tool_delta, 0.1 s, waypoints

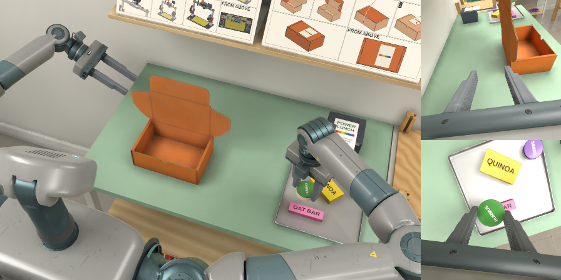R 278 1055 684, 9 99 6, 68 -2 -73, 54. L -256 1016 1060, 83 47 -30, -34 0 -94, 57. Base. Camera 1157, 1 78 63, 100 -1 0

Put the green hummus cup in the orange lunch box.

R470416485502497489494 L501500500 B500500500
